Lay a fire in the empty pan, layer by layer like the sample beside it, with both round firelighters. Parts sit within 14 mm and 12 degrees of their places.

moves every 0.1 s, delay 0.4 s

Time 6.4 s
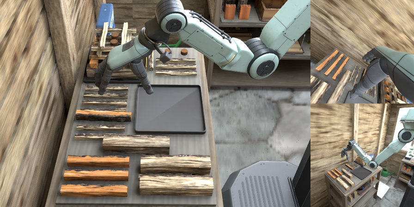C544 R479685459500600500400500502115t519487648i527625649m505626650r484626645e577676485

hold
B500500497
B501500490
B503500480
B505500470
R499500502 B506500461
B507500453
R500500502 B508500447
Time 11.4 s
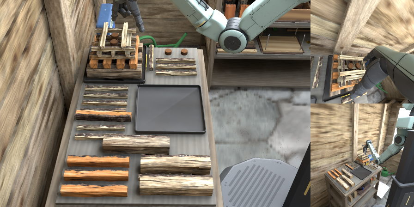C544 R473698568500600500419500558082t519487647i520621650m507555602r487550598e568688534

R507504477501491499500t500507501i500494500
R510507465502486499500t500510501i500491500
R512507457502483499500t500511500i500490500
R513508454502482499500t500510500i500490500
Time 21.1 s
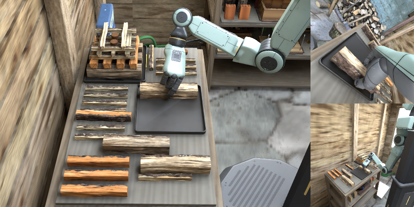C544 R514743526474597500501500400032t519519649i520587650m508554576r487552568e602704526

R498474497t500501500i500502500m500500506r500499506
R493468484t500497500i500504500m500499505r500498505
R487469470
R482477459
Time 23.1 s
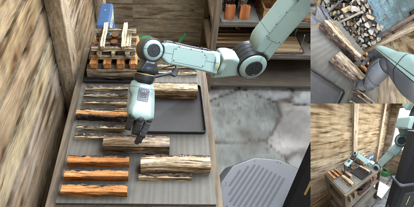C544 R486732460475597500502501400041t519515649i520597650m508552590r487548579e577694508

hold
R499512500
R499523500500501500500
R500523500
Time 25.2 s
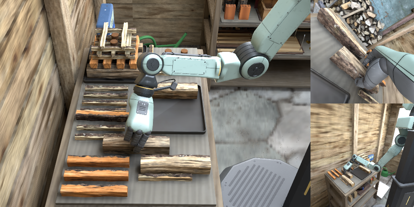C544 R486743459474597500501500400027t520523648i520585650m508552586r487548576e579695508

R520475533
R525480539m500500497r500501497
R526485542500499499500
R526490543m500501498r500501498
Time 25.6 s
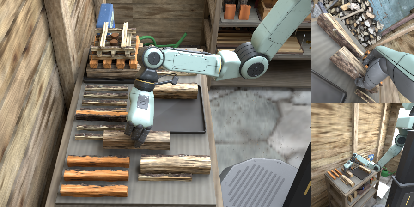C544 R487736461474596500501500400027t520523648i520585650m508552581r487549572e579695508

R526493542
R527497543m500502499r500502499
R527502543
R526510542
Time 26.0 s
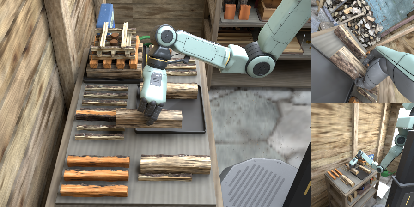C544 R497728478473596499501499400027t520523648i520585650m508552577r487550569e587699514

R523517537
R516523526
R508524514
R503515505
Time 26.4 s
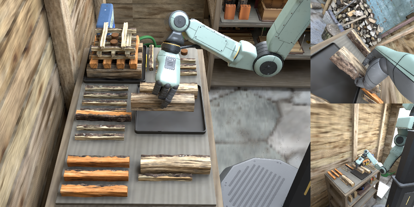C544 R508728497474596499501499400028t520523648i520585650m508554576r487552568e596703520

R501505501
hold
hold
R500504500
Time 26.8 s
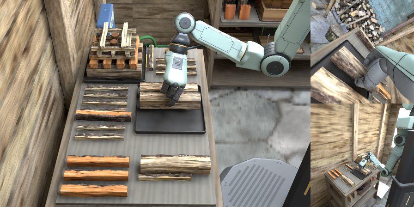C544 R514737507474597499501499400028t520523648i520585650m508554576r487552568e604704522

R500509500
R500509500
R500506500t501520497i502481496
R500503500t501507499i501493499
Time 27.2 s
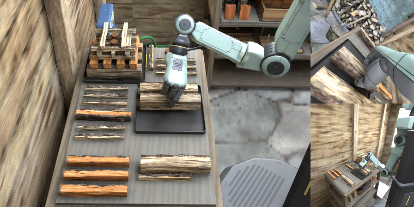C544 R514738507474597499501500400028t520523648i520585650m508554576r487552568e605704522

R501501500t500499500i500501500
R501501500
Rt500499500
Ri501500500
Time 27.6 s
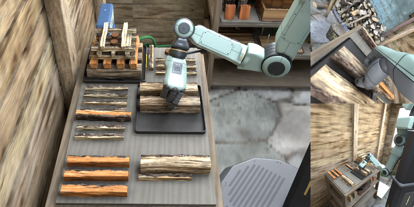C544 R514742507474597500501500400028t520523649i520586650m508554576r487552568e605705521

Rt500497500i500502500
Rt500496500i500504500
hold
R500499500t500499500i500503500m500499505r500498504
R500489500t500502500m500500507r500497507
R500476498t500501500i500502500m500500507r500497508
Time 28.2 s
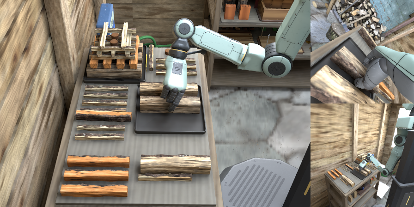C544 R514742507474597500501500400032t520520649i520588650m508554576r487552568e605705521

R500469486500500499500t500497500i500505500m500500507r500499507
R500469472500500497500m500499506r500499505
R500475461500500496500m500499505
R500483454500500496500r500500502
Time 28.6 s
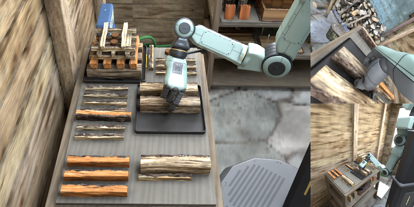C544 R514740507474597500501500400036t520517649i520592650m508553580r487550571e605705522

R501490451500500497500
R501494450499500497500
R502498450499500496500
R501501450499500497500
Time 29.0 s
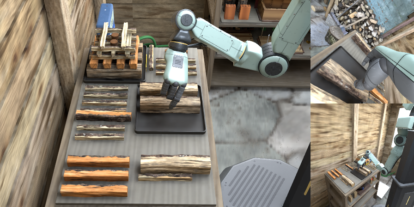C544 R515727496478597500501500400040t520515649i520597650m508553588r487548579e601704520

R500503450499500497500
R501505450499500497500
R501508451499500497500
R501511453499500497500
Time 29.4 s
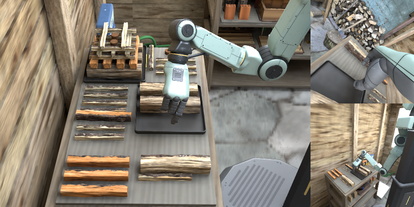C544 R516724474483599501501501400041t520514649i520597650m508553589r487549580e597703514

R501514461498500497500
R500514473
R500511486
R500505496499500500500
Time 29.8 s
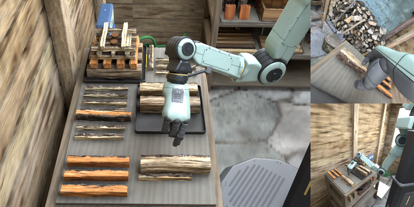C544 R517727452488599501501501400041t520514649i520597650m508553589r487549580e593701507

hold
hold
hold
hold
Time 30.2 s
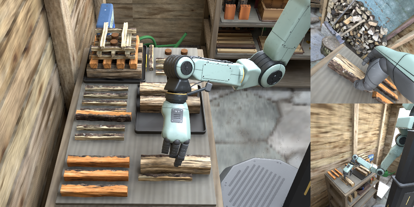C544 R517732440491600500501500400041t520514649i520597650m508553589r487549580e592700503

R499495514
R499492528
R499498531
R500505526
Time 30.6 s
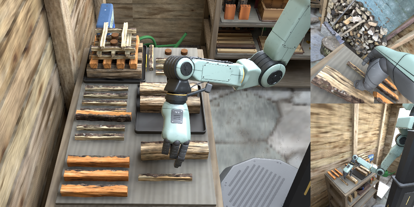C544 R517732440491600500501500400041t520514649i520597650m508553589r487549580e592700503

R500505515
hold
hold
hold
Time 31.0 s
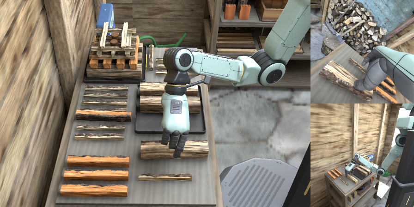C544 R517731449491600499501499400041t520514649i520597650m508553589r487549580e593701507

R500503503
R499506505
R500514503
R500521501
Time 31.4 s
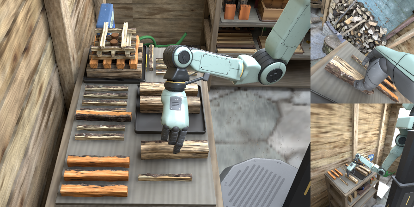C544 R517732452491600499501500400041t520514649i520597650m508553589r487549580e594701508

R500520500
R500514500t500502500i500498500
R500509500t500505500i500495500
R500504500t500505500
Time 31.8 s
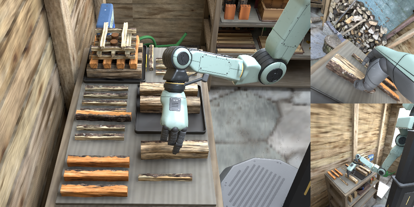C544 R516735454491600500501500400041t520514649i520597650m508553589r487549580e595702509

R500501500t500505500i500495500
Rt500499500i500495500
Ri500495500
Ri500495500
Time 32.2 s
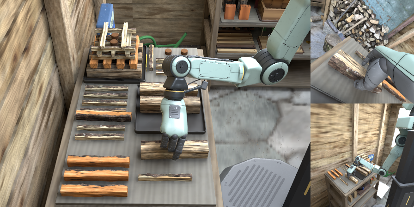C544 R516742454491600500501500400038t520516649i520595650m508553589r487549580e596702509

Ri500496500
Ri500496500
Ri500495500
Rt500507499i500495499r500500499
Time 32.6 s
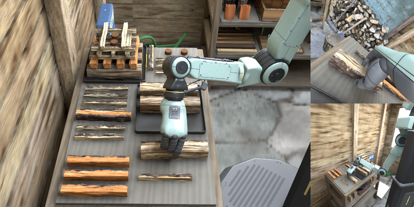C544 R516742454491600500501500400034t520518649i520589650m508553589r487549580e596702509

Rt501516498i502487497m500500497r500500497
Rt501525496i503479494m500500496r500500496
R500497500t501526495i503477493
R500486501t502527495i504475493m500500496r500500497
R500473505i504475493m500500496r500500497
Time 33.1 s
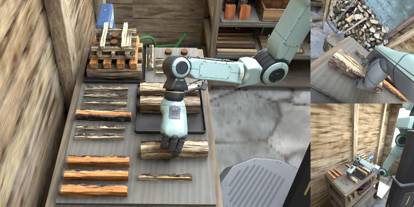C544 R516742454491600500501500400031t520518648i520584650m508553589r487549579e596702509

R499468520m500500496r500500497
R497469536501501500500m500500496r500501497
R496477546501502500500m500500496r500501497
R496487550
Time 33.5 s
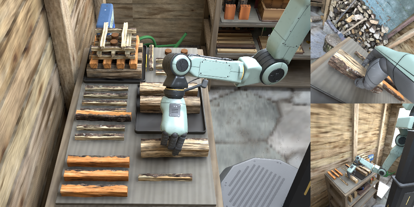C544 R516739454491600500501500400028t520520648i520583650m508553584r487549575e596702509

R497502549500501499500m500501497r500501497
R497514544
R498523530501501499500
R499525515501501500500m500500499r500501498
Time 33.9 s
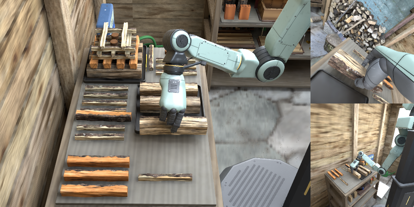C544 R515727470490600500499500400028t520521649i520583650m508553579r487550571e594702512

R500517505
hold
hold
hold
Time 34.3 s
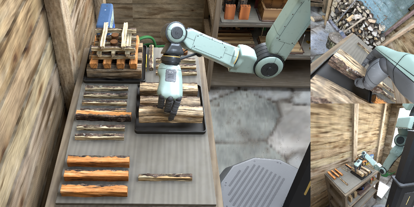C544 R514734486491600500498499400029t520520649i520583650m508554577r487551568e596702517

R500505501
R500510501500501500500
R501509501
R500506500t502520496i503481495
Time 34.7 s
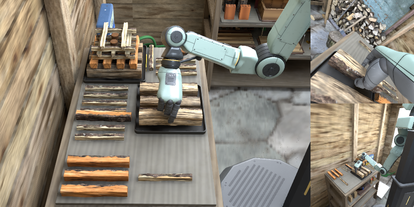C544 R514737487491600500498500400029t520521649i520583650m508554576r487551567e597703518

R500503500t501507499i501493499
R501501500t500499500i500501500
hold
Ri500501500
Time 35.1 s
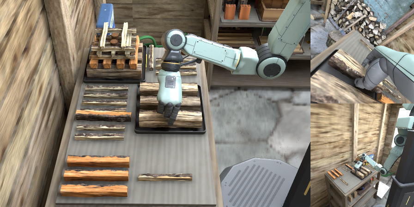C544 R514741487491600500497500400029t520521649i520583650m508554576r487551567e598703518

R500501500t500499500
Rt500498500i500503500
R500500500t500496500i500507500m500499504r500499504
Rt500498500i499508500m500499508r500498506
R500498500t500501500i499505500m500498509r500499506
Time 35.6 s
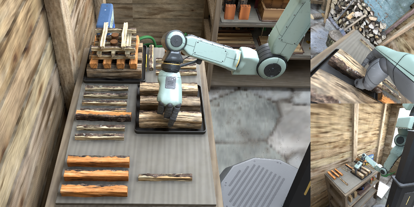C544 R514741487491600500497500400032t520518649i520585650m508554576r487551567e598703518

R498488498m500500507r500499507
R493478495500500501500t500504500i500498500m500500507r500499507
R480479485500500503500t500502500i500495500
R467485476501499504500t500501500i500495500
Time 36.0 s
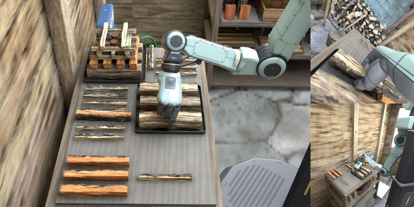C544 R514741487491600500497500400037t519515649i520591650m508553580r487550570e598703518

R461491472501499505500i500495500
R460495471500500505500i500495500
R460497470499500506500t500506499i500494499m500500499
R460497471500500506500t500501500i500499500m499501500
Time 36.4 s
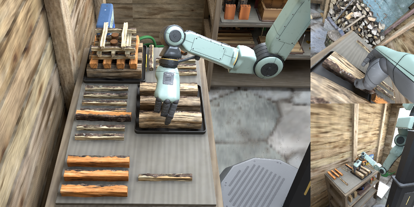C544 R510734484489599500497500400034t520518649i519591650m508552589r487549579e594702517

R460499471500500506500t500504500i500499500
R460501470500499506500t500504500
R460502471500499506500t500505500
R460503471499500506500t500505500
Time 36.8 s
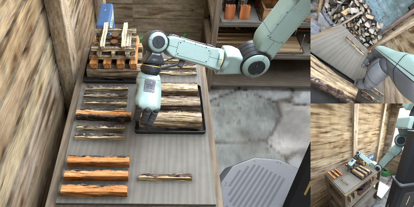C544 R492732471482598501498500400030t519519649i520585650m508552590r487549579e580696512

R461505472499500506500t500504500
R463507473500500506500t500508499i501490498m500500498r500500499
R470509479500500506500t500501500i500499500m501500500r500500501
R479512485499499505500t500504499i500495499m500500499r500499500
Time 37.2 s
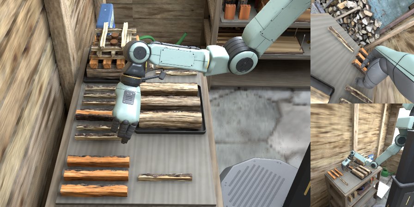C544 R474732457475597501499501400025t520524648i520585650m508553590r487549579e567688505

R489509493t500498501i499504501m500500501r500500501
hold
hold
hold
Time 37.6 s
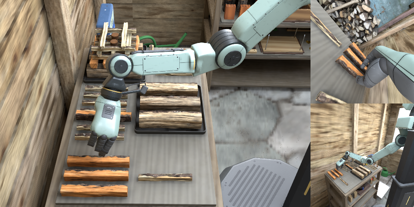C544 R459735446468595501499501400016t520531648i520579649m508553588r487549579e555677499

Ri500501500
hold
hold
hold
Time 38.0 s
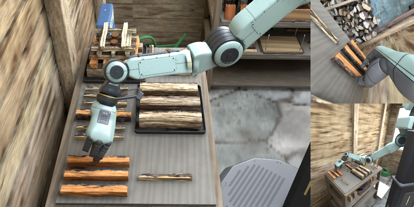C544 R456737444466594500500500400019t520529649i520583650m508553589r487549580e553675498

R499500500
hold
R500500500
hold
R501503501
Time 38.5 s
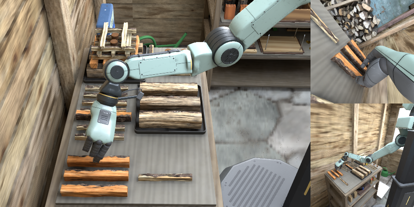C544 R456737444466594500499500400020t520529649i520584650m508553589r487549580e553675498

R501508500
R501512500
R500512500
R500510501
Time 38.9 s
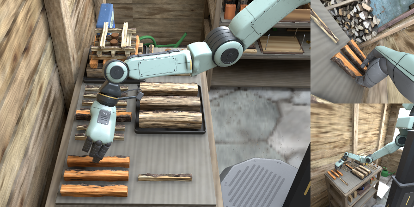C544 R455737444466594500499500400020t520529649i520584650m508553589r487549580e553675498

R501508504
R501508505t500504500i500497500
R501510504t500506500i500495500
R500508503t500506500i500499500
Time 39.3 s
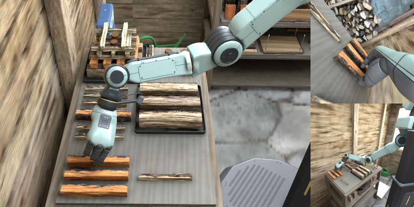C544 R456742444466594500499500400020t520529649i520584650m508553589r487549580e552674497

Rt500505500i500501500
R500501500t500500499i500499500
Rt500505498i501492498m500500499r500500499
Rt501511497i502485497m500500496r500500496
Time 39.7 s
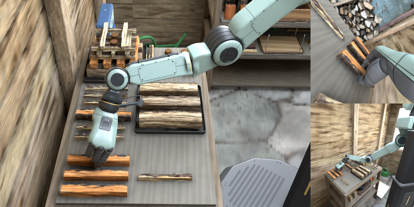C544 R456746445466594500499500400015t520533649i520581650m508553589r487549580e552674498

Rt501517496i502483496
Rm500500496r500500496
Rm500500496r500500497
Rm500500496r500500497
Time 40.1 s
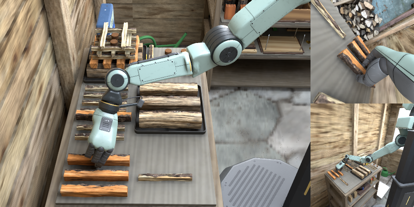C544 R456747446466594500499500400012t520535648i520580650m508553589r487549579e552674498

Rm500500496r500500497
Rm500500496r500501497
R500499500
Rm500500497r500501497
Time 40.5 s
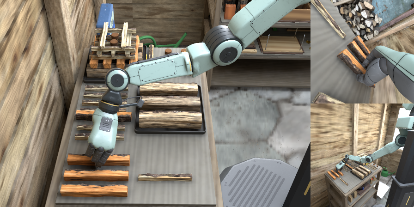C544 R456747446466594500499500400011t519536648i520579650m508553583r487549574e552674498

hold
Rt502516495m500501497r500501497
hold
R501498500
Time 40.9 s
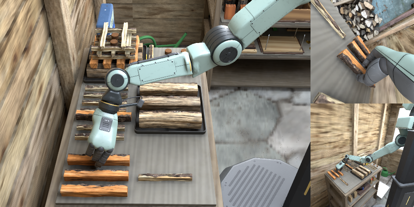C544 R456747446466594500499500400011t519536648i520579650m508553579r487550571e552674498

R501486500500502500500t502515496r500501499
R502474501501504500500
R508473505501507500500
R514479510500510500500
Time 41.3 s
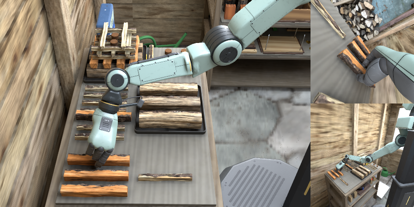C544 R456747446466594500499500400011t520536648i520580650m508554576r487551568e552674498

R516483512500511500500
R519484514500512500500
R524487517500514500500
R528489520500516500500
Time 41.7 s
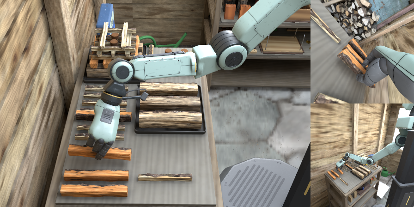C544 R458737447466594504491501400011t520536648i520580650m508554576r487552567e557679499

R531489522500517500500
R533491524500518500500
R535493525501519499500
R535494525501519499500
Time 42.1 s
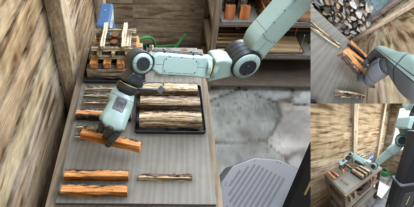C544 R467730454467594510472500404011t520536648i520580650m508554576r487552567e570689502

R534495525501518500500
R534496526501518500500
R535497526501519499500
R535498526501519499500
